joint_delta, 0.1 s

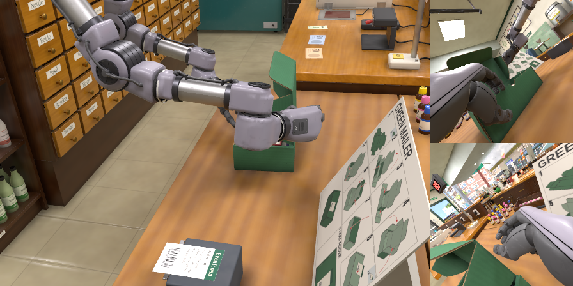R joints 29 4 57 79 -64 -10, 606 -74 1019, -17 93 -34, 98 18 3, 9, tips 15 35 125, 22 60 125, 5 58 125, -11 40 66, -27 38 59. L joints -18 3 93 101 -39 -105, 394 85 901, 56 -46 -69, -54 42 -73, 45, tips 15 -17 124, 23 -77 125, 5 -77 125, -11 -40 66, -27 -37 59. Torso joints 641. Base. Camera 739 -1061 1504, -30 82 -49, 95 31 -6

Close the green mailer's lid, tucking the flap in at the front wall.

R474481586449484554491t500505500i500495500m500495500r500500500l500500500 L500496495478503509485t500500500i498522494m500501499r500500499l500500500 B500500500
